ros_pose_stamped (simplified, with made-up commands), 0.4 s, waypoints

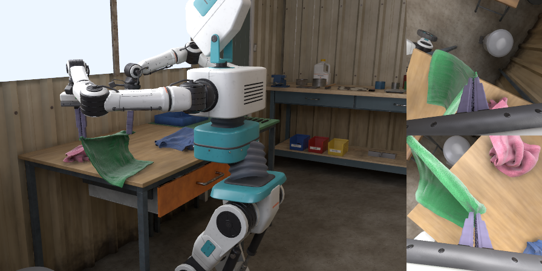R 481 73 948, 9 5 -99, 58 -81 1, 5. L 515 301 970, 6 -9 -99, 82 58 0, 2. Base. Camera -670 1351 1303, 51 -83 -22, -85 -52 0
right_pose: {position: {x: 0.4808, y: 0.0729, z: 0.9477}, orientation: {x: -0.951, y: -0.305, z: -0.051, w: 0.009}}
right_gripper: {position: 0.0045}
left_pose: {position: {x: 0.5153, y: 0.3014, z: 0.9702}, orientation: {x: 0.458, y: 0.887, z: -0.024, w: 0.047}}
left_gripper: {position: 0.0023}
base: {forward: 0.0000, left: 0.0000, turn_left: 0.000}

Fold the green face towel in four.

right_pose: {position: {x: 0.4808, y: 0.0699, z: 0.9461}, orientation: {x: -0.950, y: -0.308, z: -0.049, w: 0.008}}
right_gripper: {position: 0.0000}
left_pose: {position: {x: 0.5118, y: 0.3032, z: 0.9669}, orientation: {x: 0.454, y: 0.890, z: -0.016, w: 0.046}}
left_gripper: {position: 0.0000}
